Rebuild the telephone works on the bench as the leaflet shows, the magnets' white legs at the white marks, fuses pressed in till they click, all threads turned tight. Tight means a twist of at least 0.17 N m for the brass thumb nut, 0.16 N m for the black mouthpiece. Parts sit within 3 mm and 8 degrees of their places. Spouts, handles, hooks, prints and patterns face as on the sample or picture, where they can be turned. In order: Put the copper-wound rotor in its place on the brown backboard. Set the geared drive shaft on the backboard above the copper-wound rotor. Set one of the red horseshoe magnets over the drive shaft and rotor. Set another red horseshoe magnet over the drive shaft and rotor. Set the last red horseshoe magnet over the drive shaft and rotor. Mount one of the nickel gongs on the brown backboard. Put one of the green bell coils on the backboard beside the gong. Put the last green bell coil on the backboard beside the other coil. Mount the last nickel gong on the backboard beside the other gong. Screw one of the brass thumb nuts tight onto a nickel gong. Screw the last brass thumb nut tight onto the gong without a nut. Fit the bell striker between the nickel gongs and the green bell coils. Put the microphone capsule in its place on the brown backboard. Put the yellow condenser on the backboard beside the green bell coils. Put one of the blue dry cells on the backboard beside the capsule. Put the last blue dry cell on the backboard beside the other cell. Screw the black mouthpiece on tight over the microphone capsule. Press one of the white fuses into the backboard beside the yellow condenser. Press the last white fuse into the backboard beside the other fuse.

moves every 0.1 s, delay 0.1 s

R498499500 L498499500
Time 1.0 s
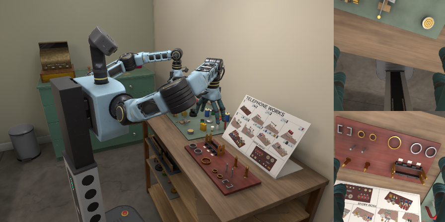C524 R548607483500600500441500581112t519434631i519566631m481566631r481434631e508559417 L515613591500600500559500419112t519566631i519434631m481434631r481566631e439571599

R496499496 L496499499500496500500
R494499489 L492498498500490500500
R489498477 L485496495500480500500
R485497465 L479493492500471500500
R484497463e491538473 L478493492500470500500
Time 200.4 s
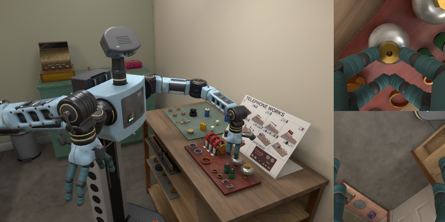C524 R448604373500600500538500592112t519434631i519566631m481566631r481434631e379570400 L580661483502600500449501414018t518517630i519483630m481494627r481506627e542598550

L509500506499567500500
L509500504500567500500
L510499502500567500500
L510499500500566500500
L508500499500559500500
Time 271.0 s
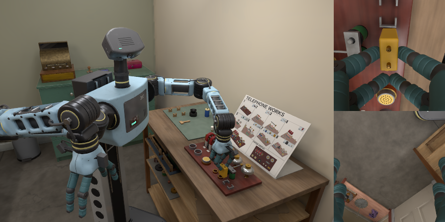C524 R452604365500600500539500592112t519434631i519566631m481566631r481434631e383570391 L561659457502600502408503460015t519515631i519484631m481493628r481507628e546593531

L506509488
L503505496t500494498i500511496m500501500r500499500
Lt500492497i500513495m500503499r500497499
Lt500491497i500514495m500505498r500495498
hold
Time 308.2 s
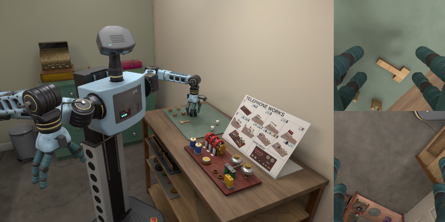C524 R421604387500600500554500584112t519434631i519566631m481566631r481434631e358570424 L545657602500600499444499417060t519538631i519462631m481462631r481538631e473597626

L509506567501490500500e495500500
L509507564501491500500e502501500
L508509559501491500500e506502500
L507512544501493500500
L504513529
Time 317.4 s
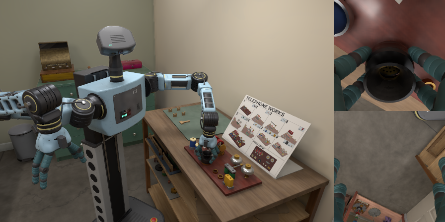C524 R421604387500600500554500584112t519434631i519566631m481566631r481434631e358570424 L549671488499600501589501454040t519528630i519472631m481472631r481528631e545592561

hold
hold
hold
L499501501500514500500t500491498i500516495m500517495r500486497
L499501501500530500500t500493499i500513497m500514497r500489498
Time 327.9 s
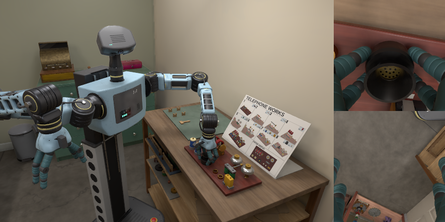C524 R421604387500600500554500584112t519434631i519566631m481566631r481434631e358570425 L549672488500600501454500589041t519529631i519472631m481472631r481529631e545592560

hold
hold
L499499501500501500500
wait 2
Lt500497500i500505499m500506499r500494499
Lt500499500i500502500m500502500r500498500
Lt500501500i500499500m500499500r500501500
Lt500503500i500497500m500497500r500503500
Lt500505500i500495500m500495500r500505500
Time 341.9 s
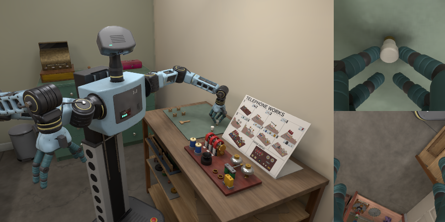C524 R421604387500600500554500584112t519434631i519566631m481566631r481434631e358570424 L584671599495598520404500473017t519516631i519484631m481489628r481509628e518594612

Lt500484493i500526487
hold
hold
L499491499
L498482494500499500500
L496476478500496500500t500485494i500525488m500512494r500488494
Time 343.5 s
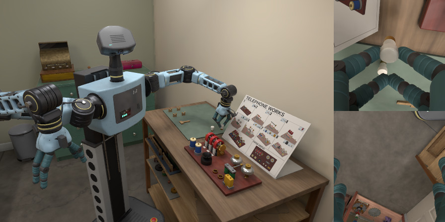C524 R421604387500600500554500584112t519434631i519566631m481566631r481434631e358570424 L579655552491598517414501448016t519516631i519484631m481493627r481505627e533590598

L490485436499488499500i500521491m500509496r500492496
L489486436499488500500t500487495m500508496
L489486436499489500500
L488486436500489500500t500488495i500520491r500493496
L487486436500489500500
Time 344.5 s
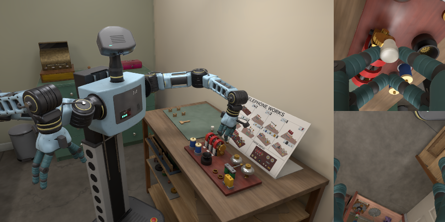C524 R421604387500600500554500584112t519434631i519566631m481566631r481434631e358571424 L571643494486598514437502422016t519516631i519484631m481493627r481505627e545585555

L473492443500490500500t500488496i500520492m500507497r500493497
L473504448500490500500e484500453
L475517455499492500500e485508459
L481532467499493499500e488516469
L486542479t500489496i500518492m500506497r500494497e491520479
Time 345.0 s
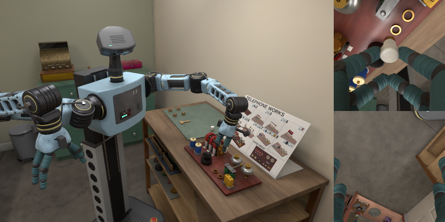C524 R421604387500600500554500584112t519434631i519566631m481566631r481434631e358571424 L561642468484598512450503413016t519516631i519484631m481493627r481505627e540585532

L492547489499497500500i500517493m500505498r500495498
L496547495t500490496m500504498r500496498
L499540499i500516493
L500531500
L500517501r500496498
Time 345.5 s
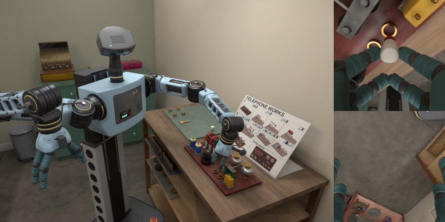C524 R421604387500600500554500584112t519434631i519566631m481566631r481434631e358571424 L557661461483598511454502411016t519516631i519484631m481493628r481505628e537595525

L500507502500500499500i500517493m500505498r500495498
Li500518492m500506497r500495497
hold
hold
Lt500489496i500519492r500494497
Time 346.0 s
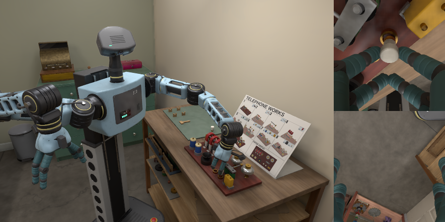C524 R421604387500600500554500584112t519434631i519566631m481566631r481434631e358571424 L557665461484598511454503411016t519516631i519484631m481493627r481505627e536597525

Lt500488496i500520492m500507497r500493497
L500499502t500487495i500521491m500508496r500492496
hold
Li500520491
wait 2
L500501502499500501500
L500504503
L500507503
L499508502
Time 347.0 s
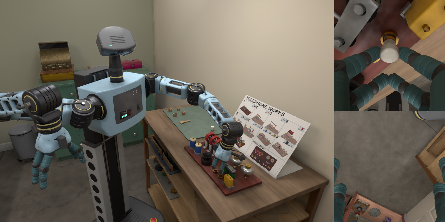C524 R421604387500600500554500584112t519434631i519566631m481566631r481434631e358571424 L557666462483598511454502411016t519516631i519484631m481493627r481505627e537597525

hold
hold
L500502502
hold
hold
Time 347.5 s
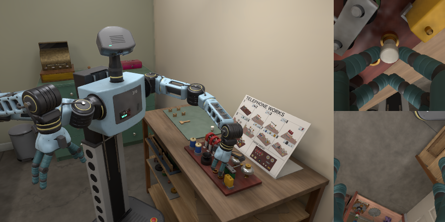C524 R421604387500600500554500584112t519434631i519566631m481566631r481434631e358571424 L557668462483598510454502411016t519516631i519484631m481493627r481505627e537598525

L499504502t500484494i500526488m500512494r500488494
L499506502t500475487i500538475m500525483r500475483
L499508502t500469482i500545465m500532474r500468474
L500509502t500469481i500545464r500468473
L500510501t500469482m500533474
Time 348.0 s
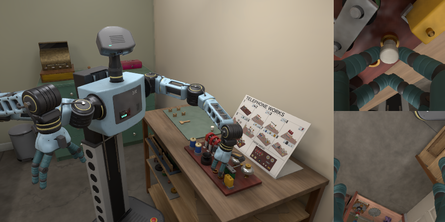C524 R421604387500600500554500584112t519434631i519566631m481566631r481434631e358571424 L557669462483598510454501411014t518515630i519485631m481494627r481504627e537598525

L500509501
hold
hold
hold
L500505502t500469481i500545465m500532474
L500503502
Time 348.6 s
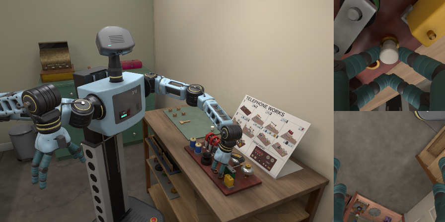C524 R421604387500600500554500584112t519434631i519566631m481566631r481434631e358571424 L557669462484598510454502411014t518515630i519485631m481495627r481504627e536599524

L500500502
L500499502
L499498502
hold
L499499502
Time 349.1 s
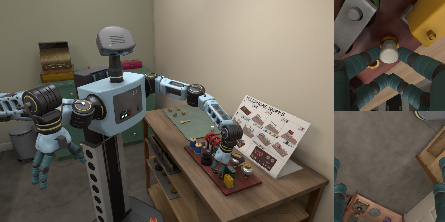C524 R421604387500600500554500584112t519434631i519566631m481566631r481434631e358571424 L557669462483598511454502411014t518515630i519485631m481494627r481504627e536599525

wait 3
Lt500475487i500537477m500526482r500475481
Lt500491497i500514495m500510495r500491495
Lt500501500i500499500m500499500r500501500
Lt500503500i500497500m500497500r500503500
Lt500505500i500495500m500495500r500504500
Lt500507500i500494500m500490502r500511502
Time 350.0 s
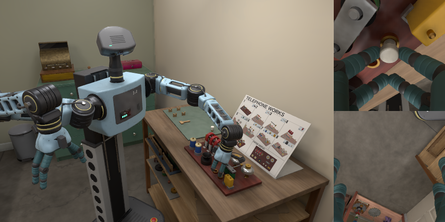C524 R421604387500600500554500584112t519434631i519566631m481566631r481434631e358571424 L557669462483598511454502411019t518517630i519482631m481492627r481506627e537599525

Lm500489503r500513503
Lt500502501i500498500m500490503r500512503
Lm500493502r500508502
Lr500505501
Lm500497501r500503501
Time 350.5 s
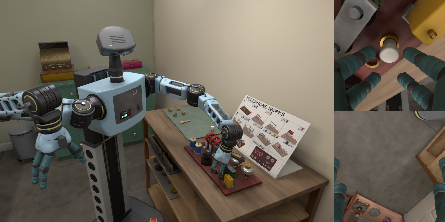C524 R421604387500600500554500584112t519434631i519566631m481566631r481434631e358571424 L557669462483598511454502411030t518523631i519477631m481481630r481519630e537599525

hold
hold
L500491502
L499481502
L500466505
L501457510t500502500i500498500m500497500r500502500
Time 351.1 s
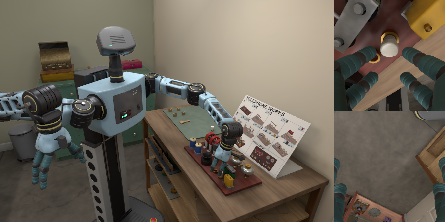C524 R421604387500600500554500584112t519434631i519566631m481566631r481434631e358571424 L557665462483598511454502411029t518522631i519477631m481478631r481522631e537597526

L503455523
L504461536m500498500
L506471550500499501500
L508481558
L509489564
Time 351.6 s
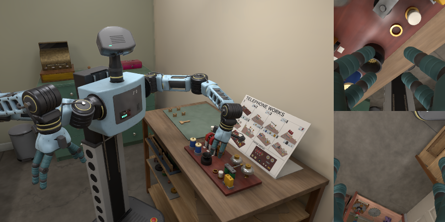C524 R421604387500600500554500584112t519434631i519566631m481566631r481434631e358571424 L558649475483598510454501411033t518524631i519475631m481476631r481524631e543588540

L508495566501499501500
L508498567
L508500567500499501500
L509501567500499501500e492499559
L509501567
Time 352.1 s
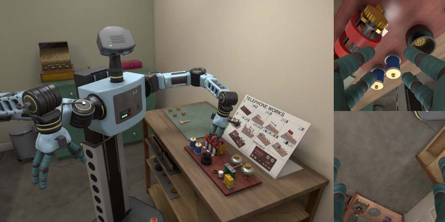C524 R421604387500600500554500584112t519434631i519566631m481566631r481434631e358571424 L561647504483598509455500410033t518524631i519475631m481476631r481524631e544587567

L509501567501499501500
L509501567
L509501567501499501500
L509501567501499501500
L508501567500499501500
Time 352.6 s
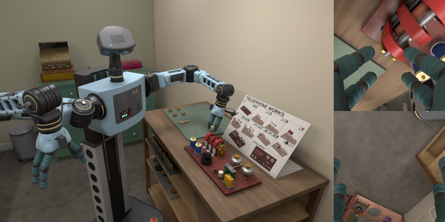C524 R421604387500600500554500584112t519434631i519566631m481566631r481434631e358570424 L565647533482598509457500410033t518524631i519475631m481476631r481524631e536588591

L508501566
L508504564501499501500
L508507562
L508514558501499500500
L507520553
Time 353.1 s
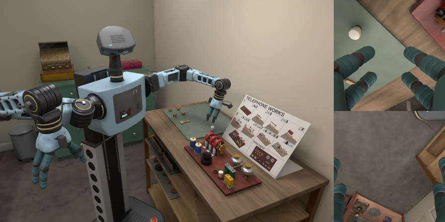C524 R421604387500600500554500584112t519434631i519566631m481566631r481434631e358570424 L568648560481598508458499409033t518524631i519475631m481476631r481524631e524591608

L505529543
L503535531
L502534518
L501528509500500500500
L500516503
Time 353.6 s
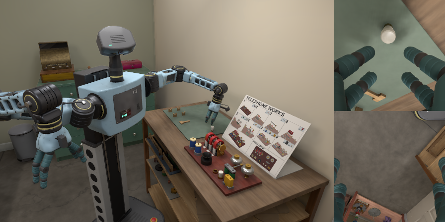C524 R421604387500600500554500584112t519434631i519566631m481566631r481434631e358570424 L569662576481598508459500409033t518524631i519475631m481476631r481524631e517594613

L499507501
hold
hold
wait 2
L499500499
hold
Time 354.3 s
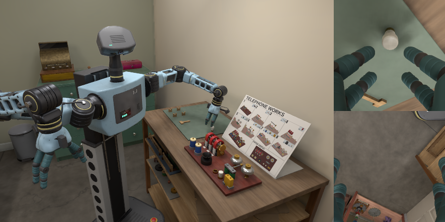C524 R421604387500600500554500584112t519434631i519566631m481566631r481434631e358570424 L569665576481598508459499409033t518524631i519475631m481476631r481524631e518594613

hold
hold
L499501500
L499504500
L499508501
L499511501
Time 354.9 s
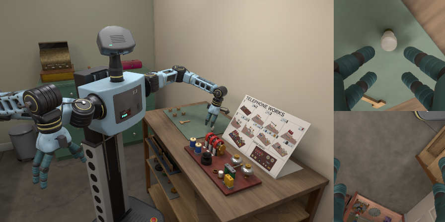C524 R421604387500600500554500584112t519434631i519566631m481566631r481434631e358570424 L569666576481598508459499409033t518524631i519475631m481476631r481524631e518594613

L499513501
L499513500
L499509500501500499500
hold
hold
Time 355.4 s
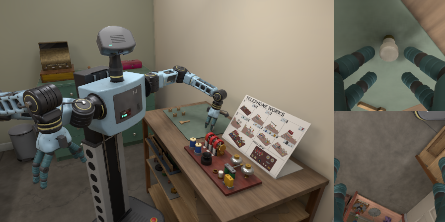C524 R421604387500600500554500584112t519434631i519566631m481566631r481434631e358570424 L569671576481598509459500409033t518524631i519475631m481476631r481524631e519594612

Lt500494500i500506500m500505500r500495500
hold
Lt500494500m500505500r500495500
Lt500494500i500506500m500505500r500495500
Li500506500m500505500r500495500
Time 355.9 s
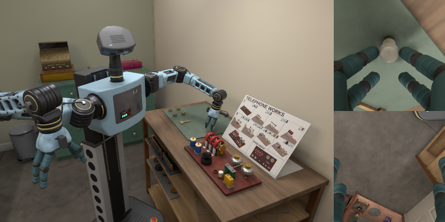C524 R421604387500600500554500584112t519434631i519566631m481566631r481434631e358570424 L569671576481598509459501409022t518518631i519481631m481480631r481520631e519594612

Lt500499500i500502500m500501500r500499500
Lt500493497i500511496m500509497r500491497
Lt500487494i500520491m500517492r500483492
Lt500485493i500523489m500520490r500480490
Li500522490m500515493r500486493
